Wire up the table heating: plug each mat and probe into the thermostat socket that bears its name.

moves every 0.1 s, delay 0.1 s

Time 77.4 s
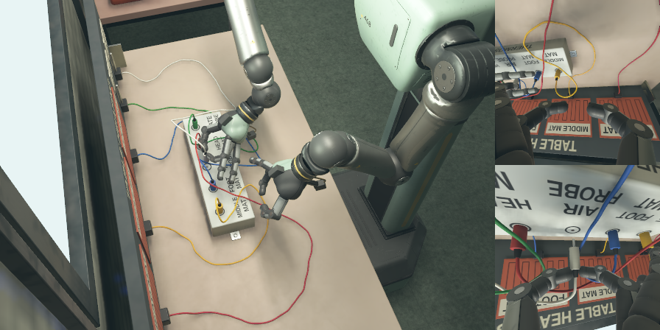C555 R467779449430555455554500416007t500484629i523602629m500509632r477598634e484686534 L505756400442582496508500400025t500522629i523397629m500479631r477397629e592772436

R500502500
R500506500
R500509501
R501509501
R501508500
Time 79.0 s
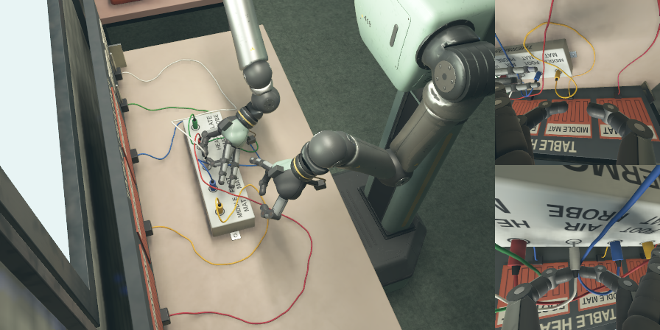C555 R467784449430555455553500416007t500484629i523604628m500509632r477600631e485687531 L506756400443582496508500400025t500522629i523397629m500479631r477397629e592772435

R501509501
R501511501e502501490
R502510501
R501508501r500504496
hold
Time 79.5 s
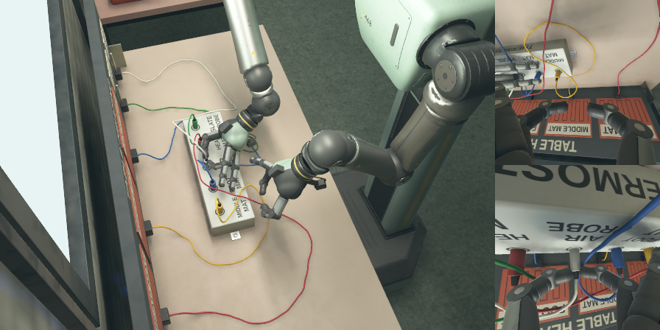C555 R467787449429555455553500415008t500484628i523604628m500510631r477600631e485688529 L506756400443582496508500400025t500522629i523397629m500479631r477397629e592772435

Rr500504496
Rr500505496
hold
Rr500503497
R501502501
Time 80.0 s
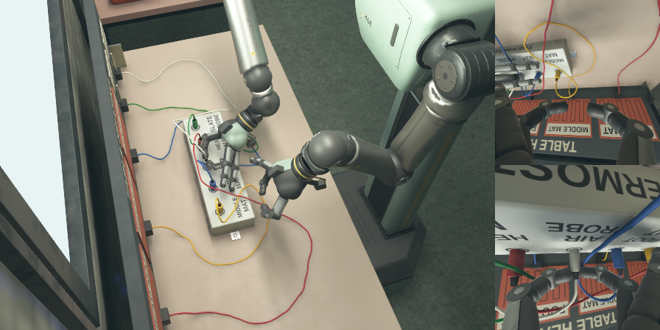C555 R467787449429555455553500415008t500484628i523604628m500510631r477604627e485688529 L506756400443582496508500400025t500522629i523397629m500479631r477397629e592772435

R501499501
hold
R501499501
hold
hold
R501500500t500502501i500499501m500503499r500497502
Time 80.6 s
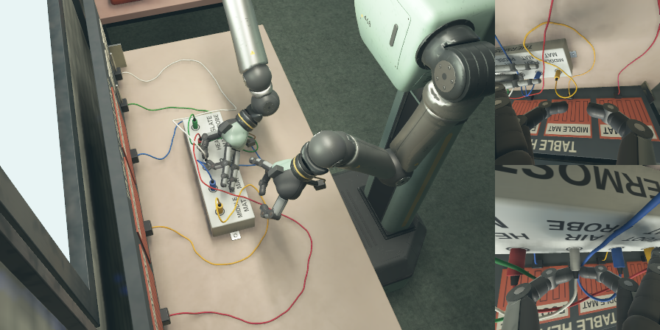C555 R467787449430556455554500416008t500484628i523604628m500510631r477605627e485688529 L505756400443582496508500400025t500522629i523397629m500479631r477397629e592772435

R501501500t500498501m500508499
Rt500494501m500513499r500498502
R502500500t500488502m500516499
R503497502t500484501m500512500
R506493504t500486501m500510500
R512487508t500491501
